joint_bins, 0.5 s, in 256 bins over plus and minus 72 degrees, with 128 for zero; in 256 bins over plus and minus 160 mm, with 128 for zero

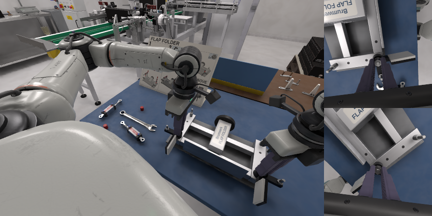R joints 86 14 -83 88 -94 96 16, 462 -19 87, 0 0 -100, 84 -54 0, 16. L joints 93 60 -90 120 -88 91 -16, 389 251 87, 0 0 -100, -97 -25 0, 16. Torso joints 358. Base. Camera 127 61 483, 50 54 -67, 73 -68 0

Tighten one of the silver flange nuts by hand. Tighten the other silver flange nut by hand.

127 128 130 127 127 130 230 0 128 128 128 128 128 128 25 0 127 128 128 128
